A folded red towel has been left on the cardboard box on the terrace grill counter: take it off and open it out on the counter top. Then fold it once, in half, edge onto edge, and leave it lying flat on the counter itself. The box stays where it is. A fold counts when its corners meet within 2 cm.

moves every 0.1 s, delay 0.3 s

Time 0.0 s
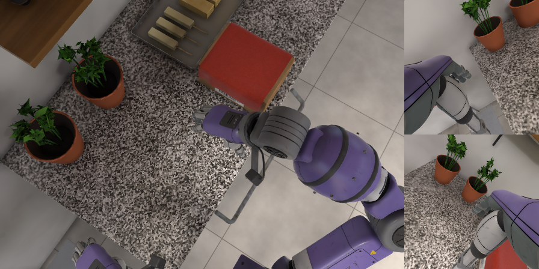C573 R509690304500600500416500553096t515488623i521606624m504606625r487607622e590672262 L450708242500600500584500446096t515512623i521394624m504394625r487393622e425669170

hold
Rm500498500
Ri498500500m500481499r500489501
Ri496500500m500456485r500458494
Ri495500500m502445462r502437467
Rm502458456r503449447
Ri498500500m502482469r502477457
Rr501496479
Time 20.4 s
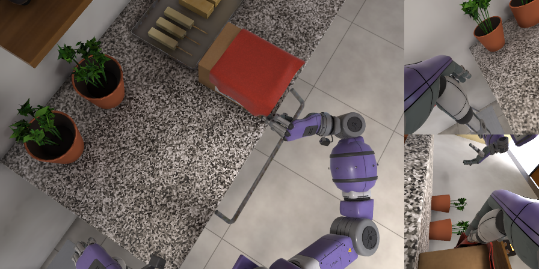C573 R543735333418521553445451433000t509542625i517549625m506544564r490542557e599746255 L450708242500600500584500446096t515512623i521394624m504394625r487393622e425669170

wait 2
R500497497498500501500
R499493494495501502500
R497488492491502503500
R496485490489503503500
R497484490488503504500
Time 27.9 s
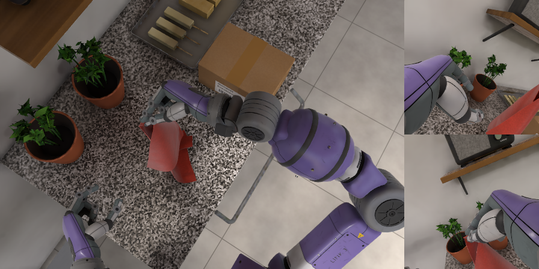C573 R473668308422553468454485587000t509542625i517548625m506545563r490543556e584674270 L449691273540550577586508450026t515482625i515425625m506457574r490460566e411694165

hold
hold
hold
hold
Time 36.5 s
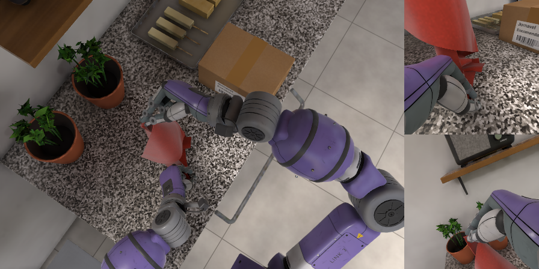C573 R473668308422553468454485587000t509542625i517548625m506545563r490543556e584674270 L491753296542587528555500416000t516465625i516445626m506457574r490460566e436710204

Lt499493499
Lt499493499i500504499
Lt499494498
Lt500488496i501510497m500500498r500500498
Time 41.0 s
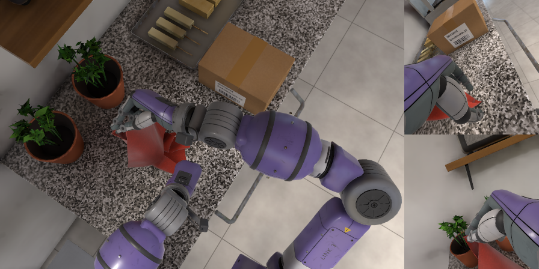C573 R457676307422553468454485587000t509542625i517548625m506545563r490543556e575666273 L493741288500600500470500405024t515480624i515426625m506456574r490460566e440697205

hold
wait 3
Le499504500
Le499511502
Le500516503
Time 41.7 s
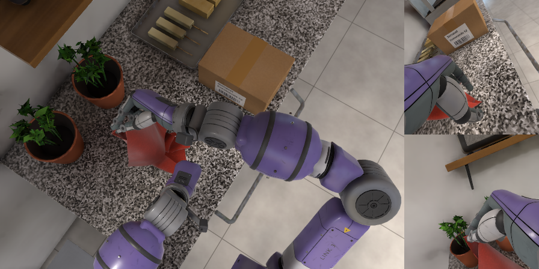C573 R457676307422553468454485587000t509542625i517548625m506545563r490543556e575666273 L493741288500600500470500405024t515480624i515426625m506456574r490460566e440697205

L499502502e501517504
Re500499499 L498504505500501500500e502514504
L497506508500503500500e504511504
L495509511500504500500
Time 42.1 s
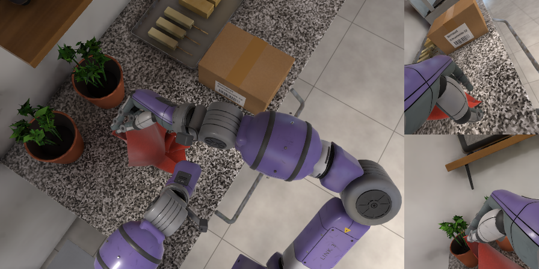C573 R457676307422553468454485587000t509542625i517548625m506545563r490543556e575666273 L493741288500600500470500405024t515480624i515426625m506456574r490460566e440701206

L494512513500504501500
L494513513500504501500
L495513510500503500500e506515504
L497514506500502500500e504514503
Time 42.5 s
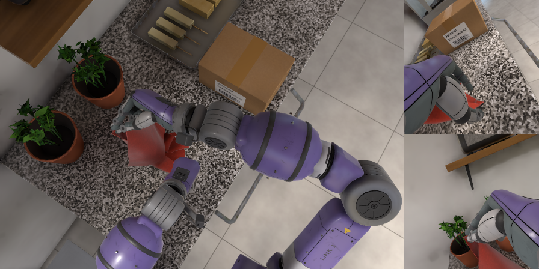C573 R457676307422553468454485587000t509542625i517548625m506545563r490543556e574666273 L491743292500600500466500406024t515480624i515426625m506456574r490460566e442706207

L499512503500501500500
L499509502
L500505501
hold
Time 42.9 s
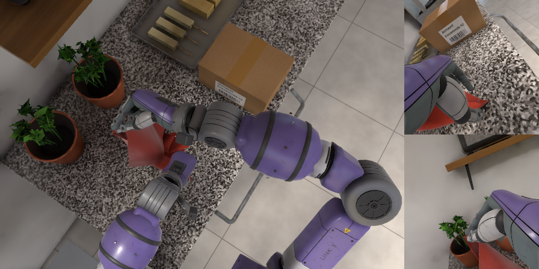C573 R457676307422553468454485587000t509542625i517548625m506545563r490543556e574666273 L489749296500600499462499408024t515480624i515426625m506456574r490460566e444711209

hold
hold
L499500500
hold
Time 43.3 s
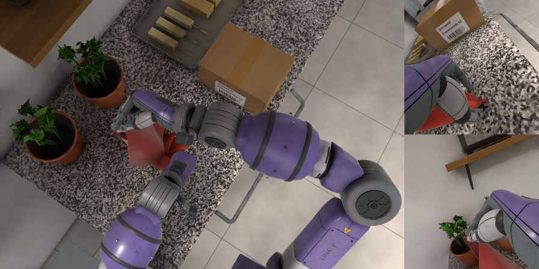C573 R457676307422553468454485587000t509542625i517548625m506545563r490543556e574666273 L489752297500600499462499408024t515480624i515426625m506456574r490460566e445713210

L500501500
L500502500
hold
L500501500
L500501500t500497500i500503500
Lt500491500i500509500
Lt500498500i500502500
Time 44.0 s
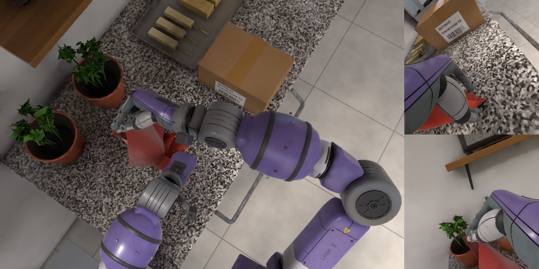C573 R457676307422553468454485587000t509542625i517548625m506545563r490543556e575666273 L489752296500600499462499408024t515480624i515426625m506456574r490460566e445713209

Lt501493499i501507499m500500498r500500498
Lt501489498i501511498m500500497r500500497
Li501511498m500500497
Lt499502501i499498501m500500502r500500502
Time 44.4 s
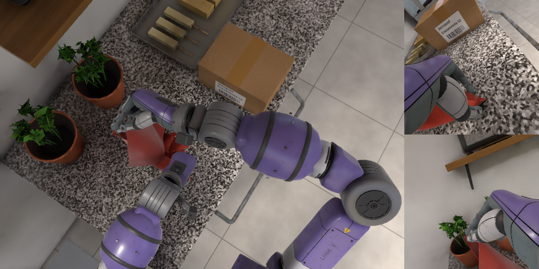C573 R457676307422553468454485587000t509542625i517548625m506545563r490543556e574666273 L489753297500600499462499408016t515475624i515431625m506457574r490460566e445713209

Lt499505501i499496501
L500501500t500501500i500501500m500500501r500500501
Lt500502500i500499500m500500501r500500501
L500501500t500497500i500502500m500500499r500500499
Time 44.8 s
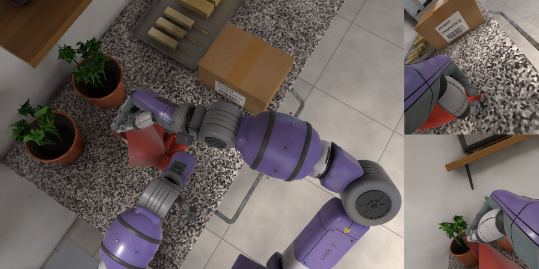C573 R457676307422553468454485587000t509542625i517548625m506545563r490543556e574666273 L489753296500600499462499408003t516466623i516439624m506457572r490460564e445713209

L500501500t500493499i500505499m500500497r500499498
Lt501490498i501509498r500500497
L500502500t501491498m500500497r500500497
L500501500i501506498m500500497r500500497
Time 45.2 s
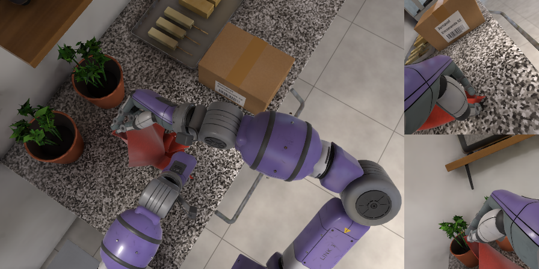C573 R457676307422553468454485587000t509542625i517548625m506545563r490543556e575666273 L489753296500600499462499408008t515470624i516437625m506457574r490460566e445713209

Lt500496499m500500497r500500497
Li500504499m500500497r500500497
L500501500t500496499m500500497r500499497
Lm500500497r500499497
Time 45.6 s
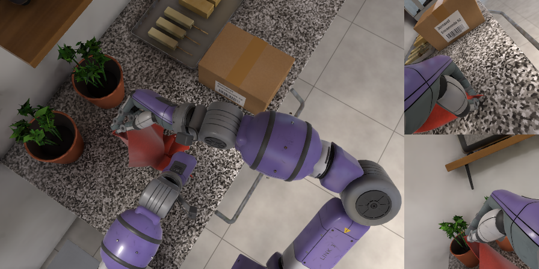C573 R457676307422553468454485587000t509542625i517548625m506545563r490543556e575666273 L489753297500600499462499408000t516461622i517445623m506457570r490460562e445714209

Lt500495499i501504499m500500497
Li501505499r500499498
Lm500499498
Lt500494498r500499499
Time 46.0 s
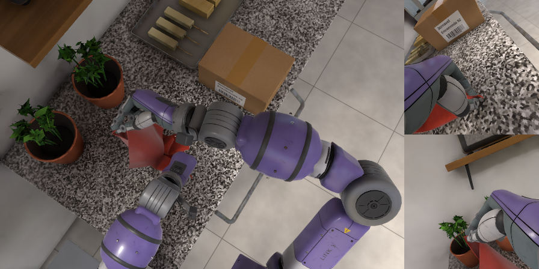C573 R457676307422553468454485587000t509542625i517548625m506545563r490543556e575666273 L489753297500600500462499408000t516461622i516445623m506456566r490459558e445714209

Li501506498m500499499r500499499
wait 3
L500497499
L499492499e499489500
L498486497e495481496
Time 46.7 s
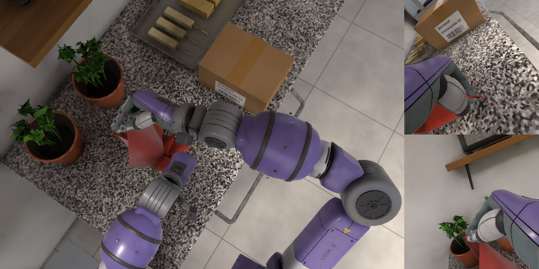C573 R457676307422553468454485587000t509542625i517548625m506545563r490543556e574666273 L489753297500600500462499408000t516461623i517445624m507455563r490457556e445714209

L496481494e494477496
L495481492e492478493
L494482491e492479493
Re501500500 L495484491e493480492
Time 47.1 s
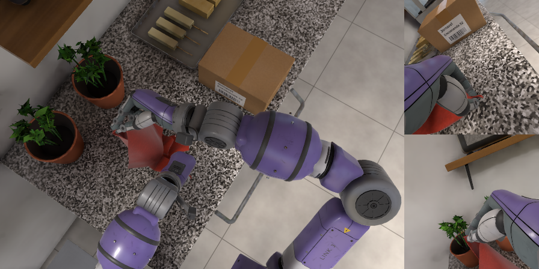C573 R457676307422553468454485587000t509542625i517548625m506545563r490543556e574666273 L488749295500600500462499408000t516461623i517445624m507455563r490457556e444709209

L495486492e494483493
L496490494e496488495
L497493496e497493496
Le499495498
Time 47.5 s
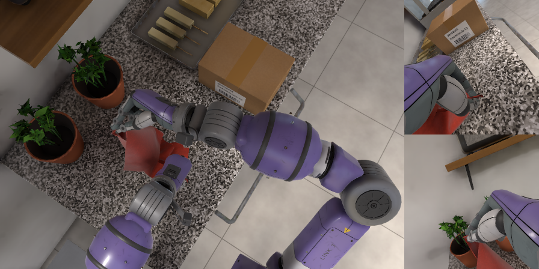C573 R457675307422553468454485587000t509542625i517548625m506545563r490543556e575666273 L486741292499600500462499408000t516461623i517445624m507455563r490457556e440700206

L500499499
hold
hold
hold
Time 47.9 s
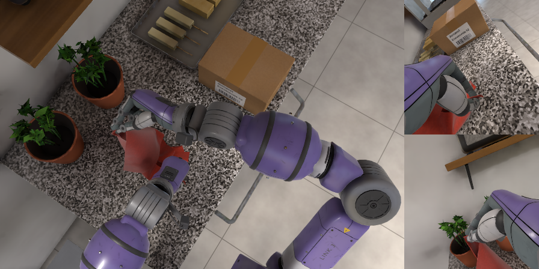C573 R457676307422553468454485587000t509542625i517548625m506545563r490543556e574666273 L485739290500600499462499408000t516461623i517446624m507455563r490457556e439696204

hold
hold
hold
hold
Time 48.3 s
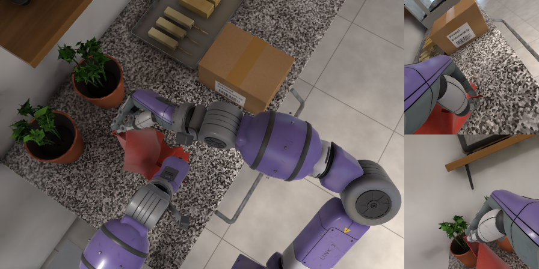C573 R457676307422553468454485587000t509542625i517548625m506545563r490543556e575666273 L485739290500600499462499408000t516461623i517446624m507455563r490457556e439696204

hold
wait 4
R507499503500499500500 L496498498500502500500
R516498507500497499500 L492495495501504501500
R525498511500496498500 L487492492501506502500e490493490
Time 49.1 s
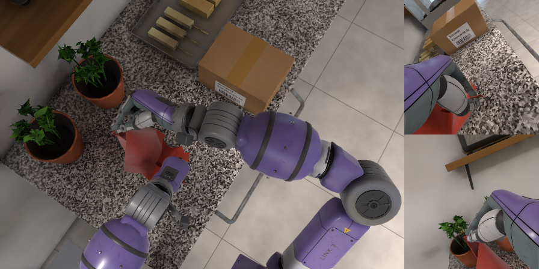C573 R457676307422553468454485587000t509542625i517548625m506545563r490543556e575666273 L485739290500600499462499408000t516461623i517446624m507455563r490457556e439696204

R532497514500495498500 L484489489501507502500e488489487
R534496515500494498500 L482488488501508502500e487492486
R534497515500494497500 L481488487502508502500e486495486
R534498514500495497500 L479485485502510503500e486491483
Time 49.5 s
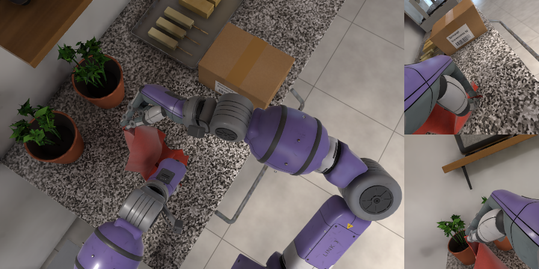C573 R463675310424554465451486586000t509542625i517548625m506545563r490543556e578673276 L482737288498600500457500410000t516461623i517445624m507455563r490457556e436695201

R536499513500495497500 L478479482502512504500e487488482
R537500512501496497500 L480475480503513504500e487487480
R537502511502497496500 L484474480503513504500e489489482
R536504508503498496500 L488472480504512504500e491491485
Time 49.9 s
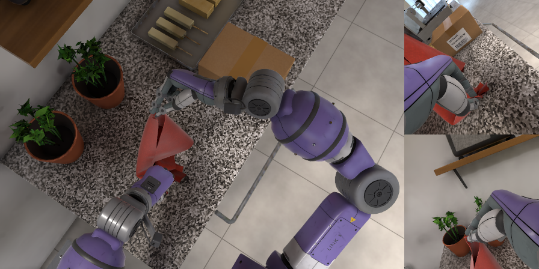C573 R478674316428556459443487581000t509542625i517549625m506545563r490543556e583684279 L473731282495600504445500416000t516461623i517445624m507455563r490457556e430691195

R536505507503498496500 L491469480504513504500e492491484
R536505507503499496500 L492468479504513504500e494488484
R534505506503499496500 L493469480504513504500e495488484
R530505505503499496500 L497469480505513504500e496489486
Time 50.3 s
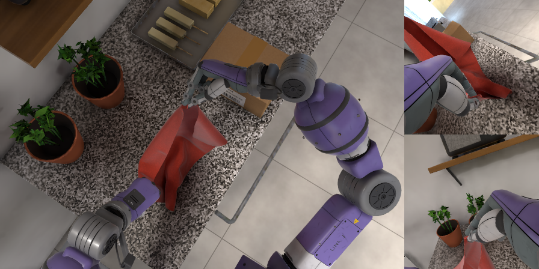C573 R494675321433560457439488578000t509543625i517549625m506545563r490543556e587689278 L466719274490599511430501428000t516461623i517445624m507455563r490457556e425686186

R527505504503499496500 L501468480506513504500
R521504502502499497500 L506468480507513504500
R515503501501499498500 L510469481508513504500
R510502500 L512470481509513504500
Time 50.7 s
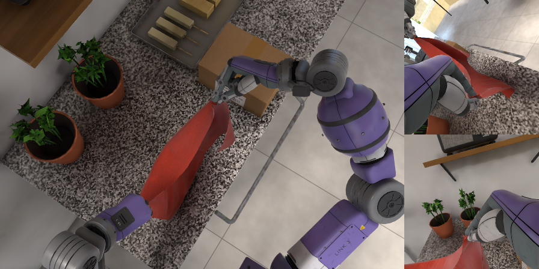C573 R509677323437566459437488577000t509543625i517549625m506545563r490543556e591691274 L463705265487597521417501444000t516460623i517445624m507455563r490457556e422681179

R507501500501500499500 L513471481509513504500e500491490
R505501500501500499500 L512474483508511503500e501491492
R505501500 L510477486506510502500e501494495
R503501500500500499500 L508482490505508502500
